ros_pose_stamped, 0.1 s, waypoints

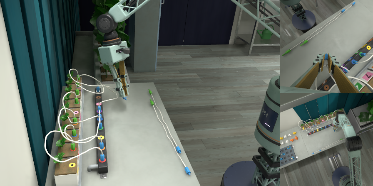R 877 -121 932, -20 21 -96, 72 69 0, 13. Base. Camera 1007 1041 1583, -16 -86 -49, -99 16 4
pose: {position: {x: 0.8767, y: -0.1210, z: 0.9322}, orientation: {x: -0.386, y: -0.910, z: -0.058, w: 0.136}}
gripper: {position: 0.0128}
base: {forward: 0.0000, left: 0.0000, turn_left: 0.000}

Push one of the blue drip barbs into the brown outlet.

pose: {position: {x: 0.9028, y: -0.1429, z: 0.9531}, orientation: {x: -0.394, y: -0.919, z: 0.006, w: 0.000}}
gripper: {position: 0.0000}
